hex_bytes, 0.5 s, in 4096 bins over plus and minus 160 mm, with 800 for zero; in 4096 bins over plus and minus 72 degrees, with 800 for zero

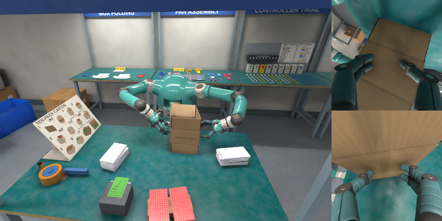R 3 634 951, 71 71 -5, -8 1 -100, 58, tips 0 -39 146, 12 37 146, -12 37 146. L 217 639 928, -83 50 25, -7 35 -93, 59, tips 0 38 145, 12 -37 146, -12 -39 147. Base. Camera 765, -1 46 89, 100 1 0

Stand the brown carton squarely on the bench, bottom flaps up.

79A7F274080080080077C8007C77FF80084680780082F80C8417F673A8008008006F980082F7FE8007D28008007F97FD800800800
